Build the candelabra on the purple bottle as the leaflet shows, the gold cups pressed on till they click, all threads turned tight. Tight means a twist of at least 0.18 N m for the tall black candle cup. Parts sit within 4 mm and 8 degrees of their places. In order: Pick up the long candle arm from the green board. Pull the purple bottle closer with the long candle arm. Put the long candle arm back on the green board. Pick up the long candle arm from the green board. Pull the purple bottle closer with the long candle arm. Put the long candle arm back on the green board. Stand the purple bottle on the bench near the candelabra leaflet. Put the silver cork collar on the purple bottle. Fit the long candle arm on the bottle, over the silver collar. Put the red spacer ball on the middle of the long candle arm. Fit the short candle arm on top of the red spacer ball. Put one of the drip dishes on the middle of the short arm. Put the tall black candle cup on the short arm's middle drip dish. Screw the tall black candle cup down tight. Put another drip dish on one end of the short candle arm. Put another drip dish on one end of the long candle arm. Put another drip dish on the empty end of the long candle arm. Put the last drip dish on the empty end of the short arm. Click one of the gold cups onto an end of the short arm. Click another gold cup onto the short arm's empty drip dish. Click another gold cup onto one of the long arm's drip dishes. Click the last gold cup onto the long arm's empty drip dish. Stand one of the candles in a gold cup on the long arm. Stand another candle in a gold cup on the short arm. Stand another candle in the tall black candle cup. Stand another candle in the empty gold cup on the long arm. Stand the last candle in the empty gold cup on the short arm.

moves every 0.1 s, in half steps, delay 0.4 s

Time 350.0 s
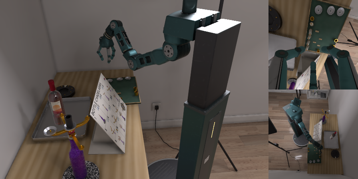C531 R456653606498600499597502477056t500464652i531518653m469518652e504641564

R564506609504518500500
R557506595504516500500
R545504580502514500500
R534504561502510500500
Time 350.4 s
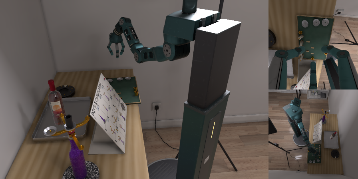C531 R470654630499600500593501463056t500464652i531518653m469518652e514633575

R522502542504506500500
R510500523
R503498510502502500500
hold
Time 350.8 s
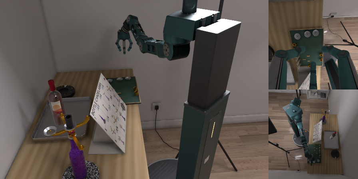C531 R482656650499600501588501453056t500464652i531518653m469518652e521620583

hold
hold
hold
R500504500
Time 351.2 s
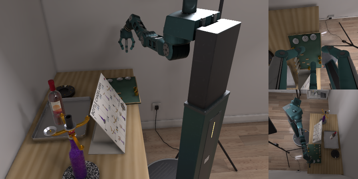C531 R485656656499600502587502450056t500464652i531518653m469518652e523613586

R500510500e500512500
R500522500e500522500
R500532500e500534500
R498542500e500542500
R500552500e500552500
